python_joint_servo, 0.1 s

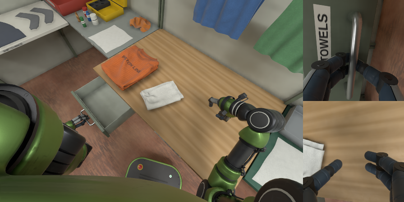R joints 13 -4 144 45 -97 130, 449 -204 981, 35 7 -93, -51 -82 -26, 39, tips 0 -28 145, 12 27 146, -12 28 147. L joints 79 15 55 33 -86 -118, 332 551 681, 82 -51 -25, -22 13 -97, 0, tips 0 3 143, 12 -2 145, -12 -2 145. Torso joints 568. Base. Head 15 60. Camera 97 18 1557, 48 13 -87, 26 -97 0
right.servo_j([0.225, -0.073, 2.516, 0.786, -1.698, 2.261])
right.gripper.move(0.039)
right.move_thumb(0.000, -0.028, 0.145)
right.move_index(0.012, 0.027, 0.146)
right.move_middle(-0.012, 0.028, 0.147)
left.servo_j([1.383, 0.262, 0.963, 0.570, -1.495, -2.062])
left.gripper.move(0.000)
left.move_thumb(0.000, 0.003, 0.143)
left.move_index(0.012, -0.002, 0.145)
left.move_middle(-0.012, -0.002, 0.145)
torso.move(0.568)
base.move(0.000, 0.000, 0.000)
head.move(0.262, 1.049)

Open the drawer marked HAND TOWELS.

right.move_thumb(0.000, -0.029, 0.146)
right.move_middle(-0.012, 0.027, 0.146)
left.servo_j([1.402, 0.273, 0.957, 0.565, -1.506, -2.075])
left.move_thumb(0.000, -0.013, 0.134)
left.move_index(0.012, 0.010, 0.139)
left.move_middle(-0.012, 0.009, 0.139)
head.move(0.261, 1.049)
